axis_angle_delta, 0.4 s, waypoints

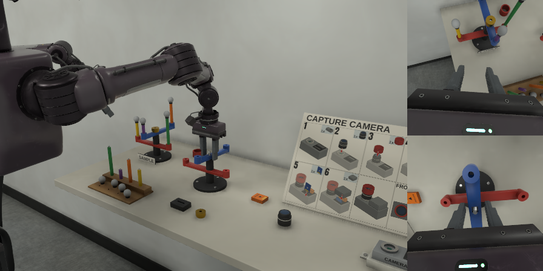R 611 -217 965, -1 0 -100, 1 100 0, 37. L 544 222 1069, 50 -18 -85, -35 -94 0, 42. Base. Camera -416 -997 1483, 74 58 -33, 61 -79 -3

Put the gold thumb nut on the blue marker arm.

right position: -1.2 -0.7 4.5; rotation: 0.05 0.01 1.00 7.2
left position: 0.0 0.0 0.0
base: 0.0 0.0 0.0
